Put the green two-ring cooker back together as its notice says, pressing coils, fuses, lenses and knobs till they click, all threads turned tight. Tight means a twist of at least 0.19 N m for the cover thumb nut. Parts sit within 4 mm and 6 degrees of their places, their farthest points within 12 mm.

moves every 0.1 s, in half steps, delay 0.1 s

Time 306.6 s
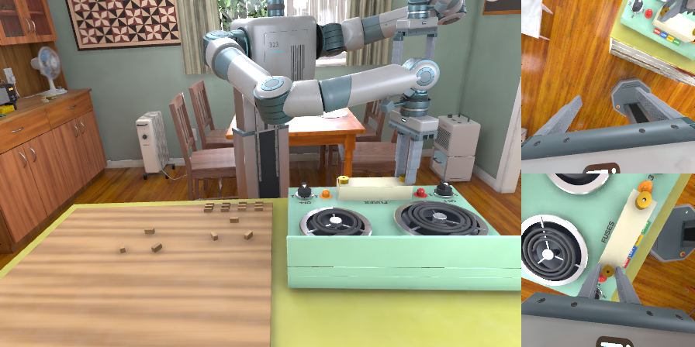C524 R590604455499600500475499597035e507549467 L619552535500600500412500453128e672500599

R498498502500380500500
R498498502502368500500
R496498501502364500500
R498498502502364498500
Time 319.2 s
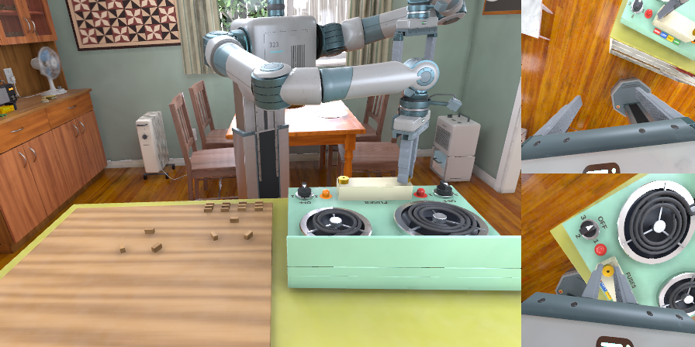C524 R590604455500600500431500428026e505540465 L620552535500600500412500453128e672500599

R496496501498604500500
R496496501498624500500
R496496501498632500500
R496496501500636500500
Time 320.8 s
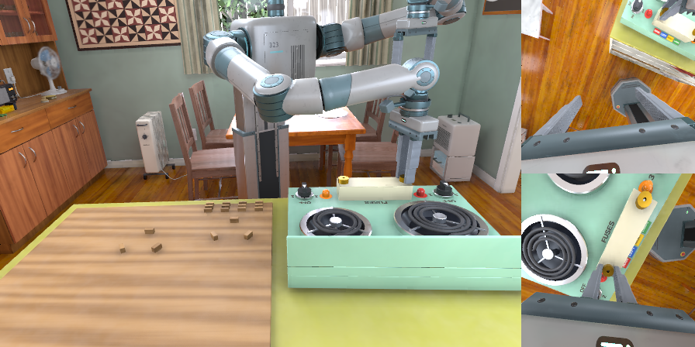C524 R590604455499600500477500597026e507548467 L619552535500600500412500453128e672500599

R496496501500374500500
R498498502502366500500
R498498502502364500500
R498498502502364500500
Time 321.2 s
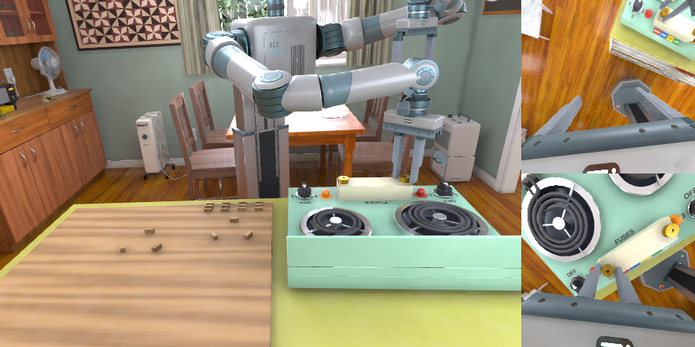C524 R590604455499600500418499557035e506544466 L619552535500600500412500453128e672500599

R498498502500364500500
R496496501500364500500
R496498501502364500500
R496498499502364500500
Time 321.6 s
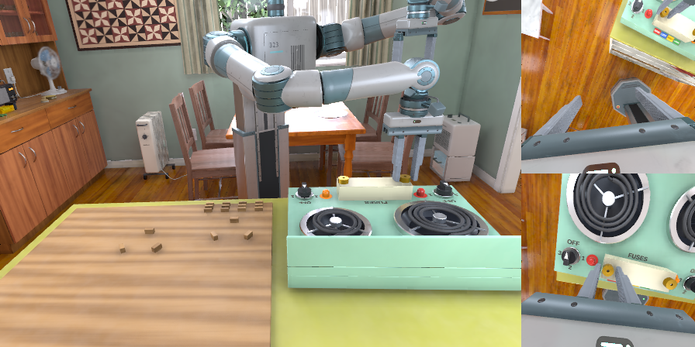C524 R590604455499600500402499478035e506541465 L619552535500600500412500453128e672500599

R498498500502364500500
R498496502502364498500
R498498502502364498500
R496498501502364500500
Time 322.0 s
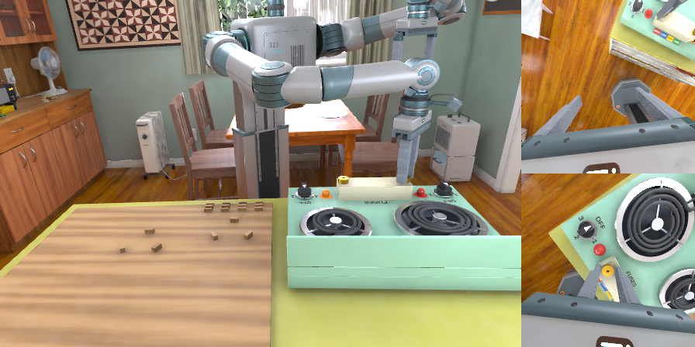C524 R590604455499600500450500413035e506538464 L620552535500600500412500453128e672500599

R496498501500364500500
R498498502500364500500
R498496502502364500500
R498498502502364500500
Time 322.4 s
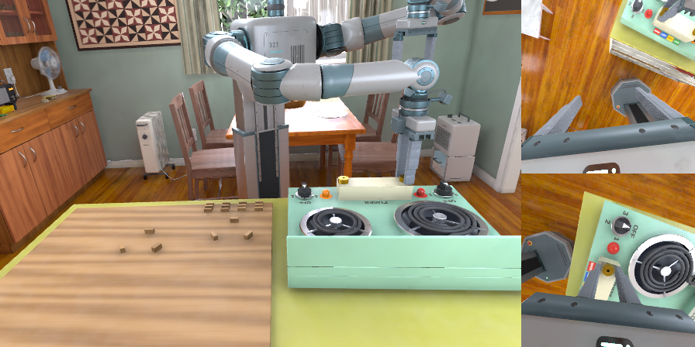C524 R590604455499600500530500405035e505536464 L619552535500600500412500453128e672500599

R498498502502364500500
R498498502502364500500
R498498502502364500500
R498498502500364500500
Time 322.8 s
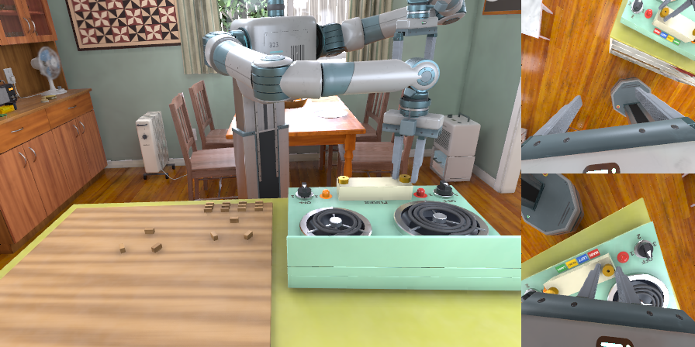C524 R590604455499600500591501457035e506535464 L619552535500600500412500453128e672500599

R496498501500364500500
R496496501500364500500
R496498501502364500500
R498498502502364500500
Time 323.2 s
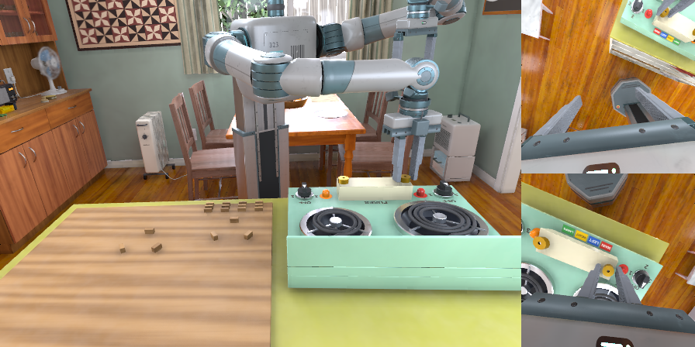C524 R590604455499600500593501538035e505533464 L619552535500600500412500453128e672500599

R498498502502366500500
R498498502500372500500
R498498502500410500500
R496498501500454500500
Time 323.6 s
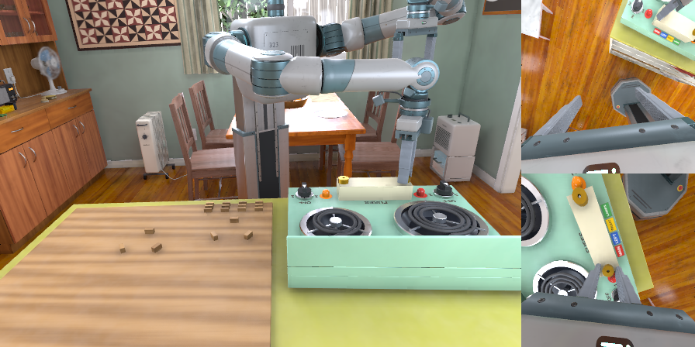C524 R590604455499600500538500593035e505532464 L620552535500600500412500453128e672500599

hold
hold
R498498500
hold
hold
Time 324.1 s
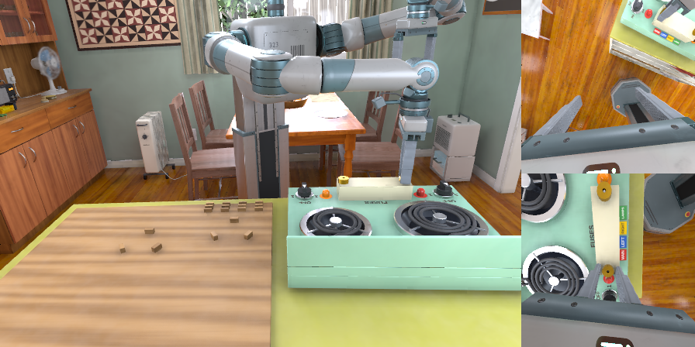C524 R590604455499600500527500596035e505532464 L619552535500600500412500453128e672500599

R498498502500546500486e508510503
R498498502498592500500
R496498501498624500500
R496498501498632500500
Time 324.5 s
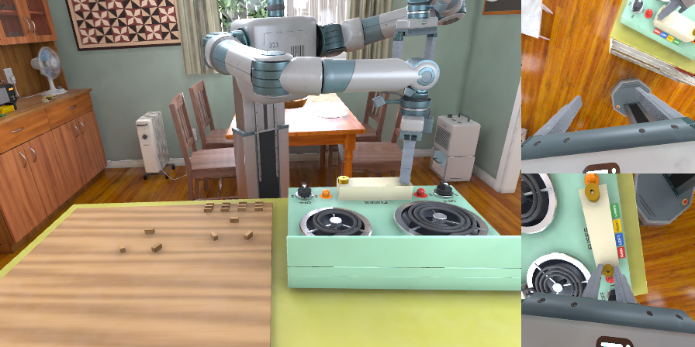C524 R590604455499600500556500583027e506533464 L620552535500600500412500453128e672500599

R496498501498636500500
R496498501498636500500
R496498501498636500500
R496498501500636500500
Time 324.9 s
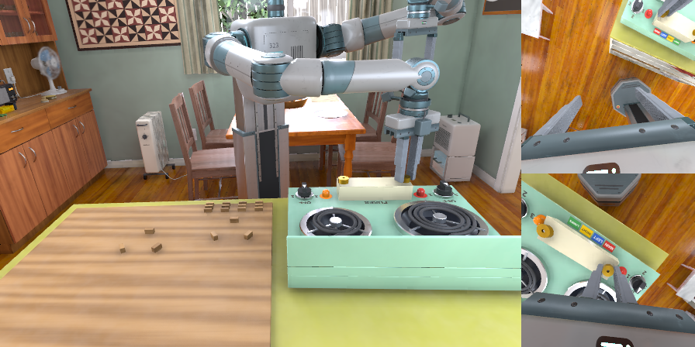C524 R590604455499600500599501515027e506534464 L620552535500600500412500453128e672500599

R496498501500636498500
R496496501498636498500e506516503
R496496501498636500500
R496496501498636500500
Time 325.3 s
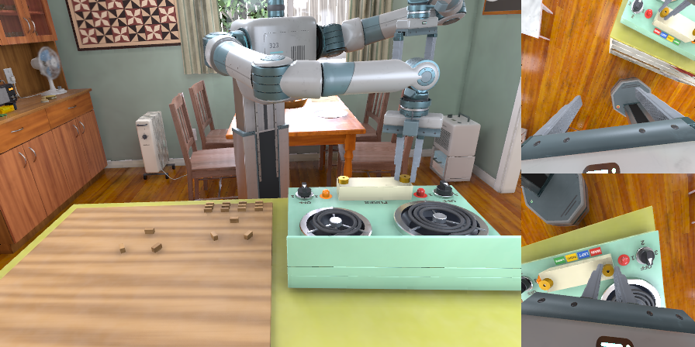C524 R590604455499600500578501438027e505536464 L620552535500600500412500453128e672500599

R496496501498636500500
R496496501498636500500
R496496501498636500500
R496496501498636500500
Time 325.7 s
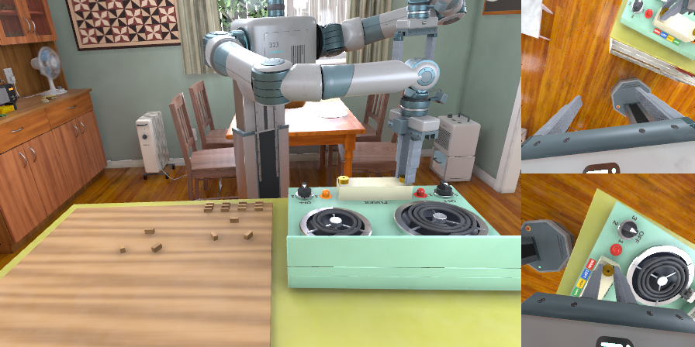C524 R590604455499600500507500400027e506538464 L620552535500600500412500453128e672500599

R496496501498636500500
R496496501498636500500
R496496501498636500500
R496496501498636500500
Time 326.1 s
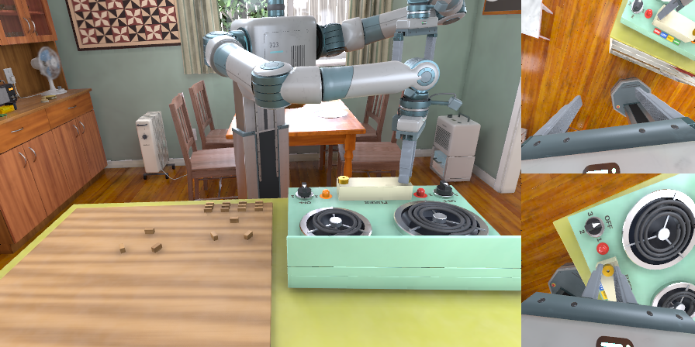C524 R590604455499600500431500427027e505540465 L620552535500600500412500453128e672500599

R496496501498636500500
R496496501498630500500
R496496501500606500500
R496496501500576500500e509512506
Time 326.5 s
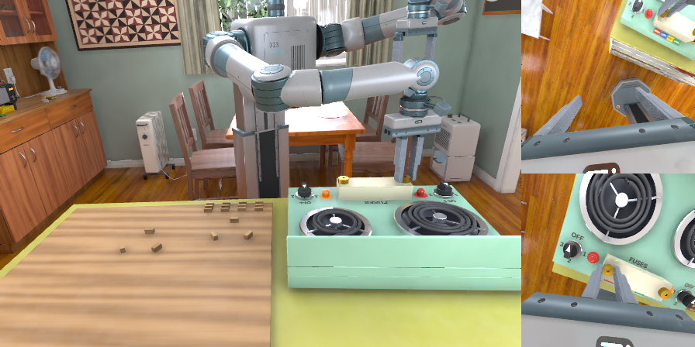C524 R590604455499600500400499499027e506542465 L620552535500600500412500453128e672500599

R496496501500556500500
R496496501500548500500
R496496501498546500500
R496496501498550500500
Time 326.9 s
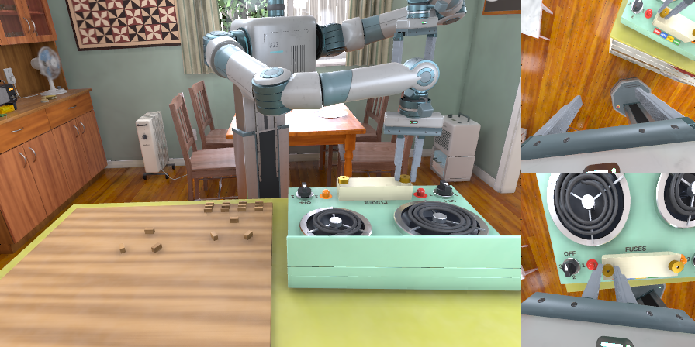C524 R590604455499600500406499535027e506544465 L620552535500600500412500453128e672500599

R496496501498574500500
R496496501500604500500
R496496501500624500500
R496496501500626500500
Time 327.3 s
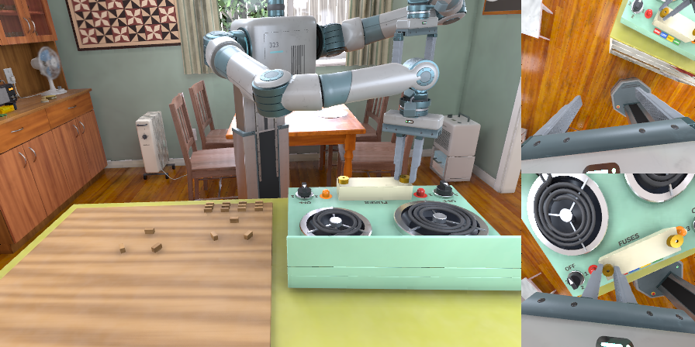C524 R590604455499600500434500575026e506546466 L620552535500600500412500453128e672500599

R496496501498590500500
hold
hold
hold
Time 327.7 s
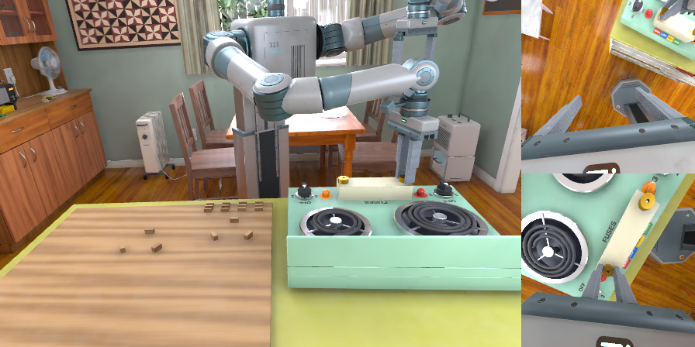C524 R590604455499600500477500597026e506547466 L620552535500600500412500453128e672500599

R496496501500500500500
R496496501500492500510
R496496501500456500509
R498496502500412500500
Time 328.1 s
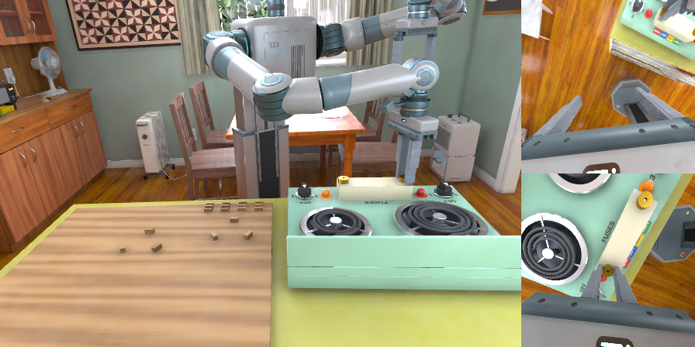C524 R590604455499600500475500597036e506547466 L619552535500600500412500453128e672500599

R498498502500382500500
R498498502500370500500
R498498502502368500500
R498498502502368500500
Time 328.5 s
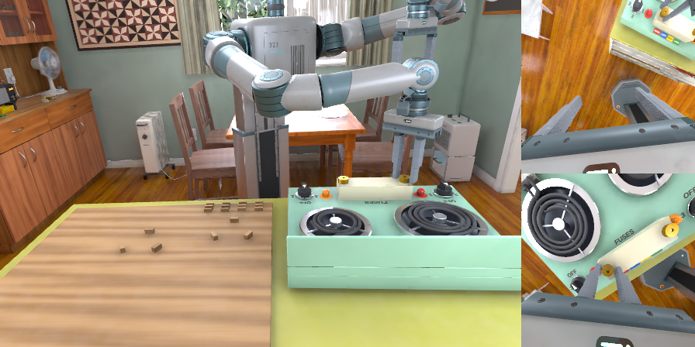C524 R590604455499600500419500558035e506544465 L619552535500600500412500453128e672500599

R496498499502368500500
R496498501500368500500
R498498502500368500500
R498498502500368500500
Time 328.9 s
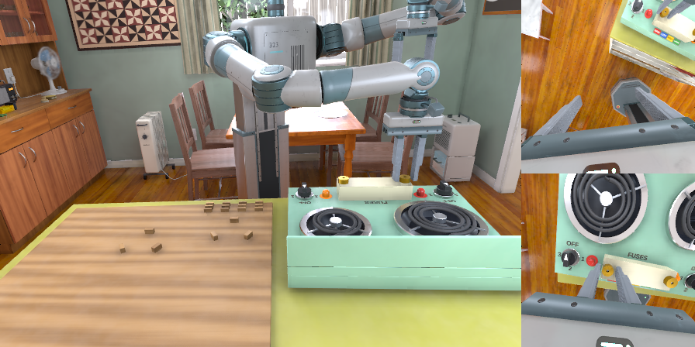C524 R590604455499600500402499482035e506541465 L619552535500600500412500453128e672500599

R498496502502368500500e506492501
R498496502502368500500
R498498502502368500500
R498498502502368500500
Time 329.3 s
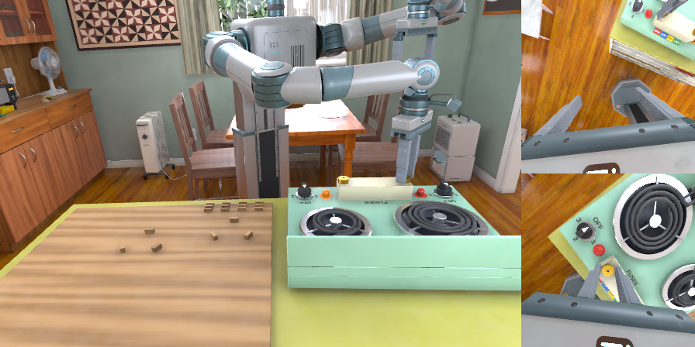C524 R590604455499600500445499417035e506539465 L619552535500600500412500453128e672500599

R496498501502368500500
R496498501502368500500
R496498501502368498500
R498498502502368498500
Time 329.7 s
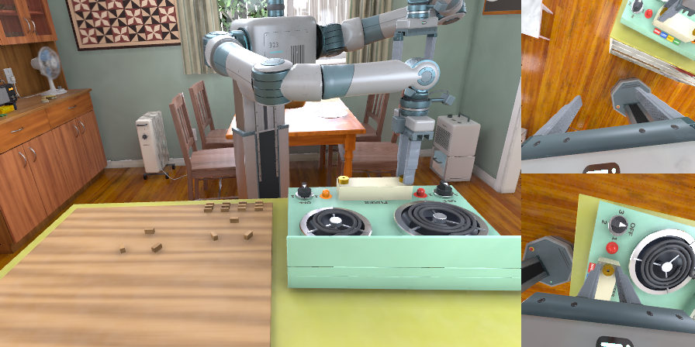C524 R590604455499600500522500402035e506537464 L619552535500600500412500453128e672500599

R498498502500368500500
R498498502500368500500
R498498502500368500500
R498498502502368500500
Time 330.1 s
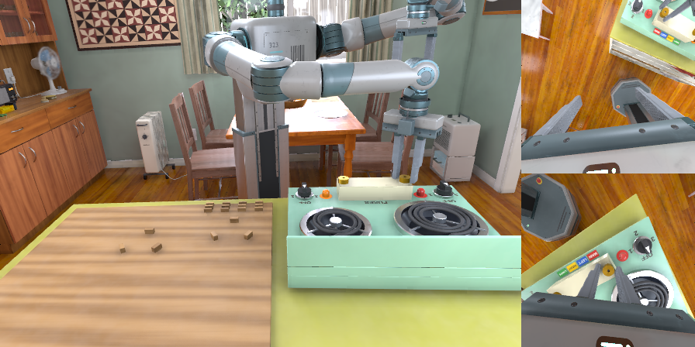C524 R590604455499600500585501448035e505535464 L619552535500600500412500453128e672500599

R496498501502368500500
R496496499502376500500
R496496499500412500500
hold
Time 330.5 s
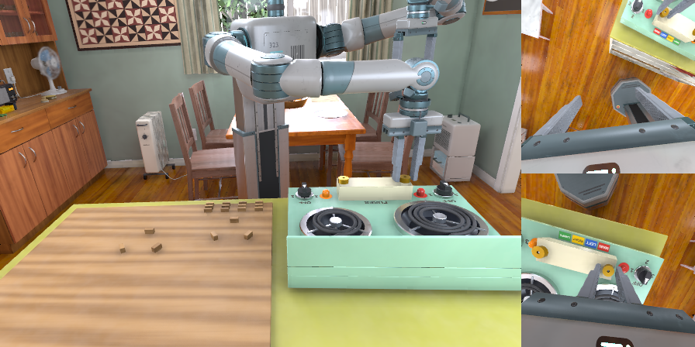C524 R590604455499600500598501522035e505534464 L619552535500600500412500453128e672500599

hold
hold
R498498502
R498498502500506500486
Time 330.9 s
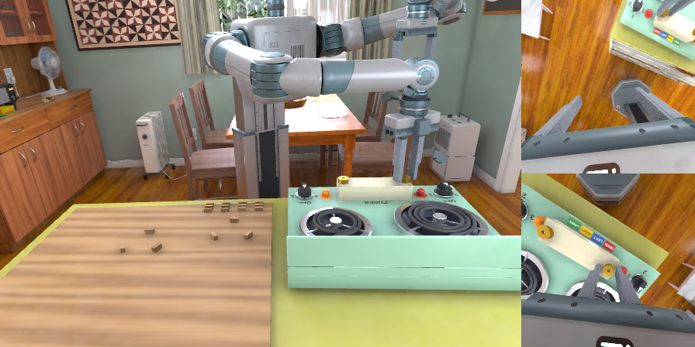C524 R590604454499600500594501533035e505534464 L619552535500600500412500453128e672500599

R498498502500544500500
R498498502500588500500
R496498501498618500500
R496498501498628500500
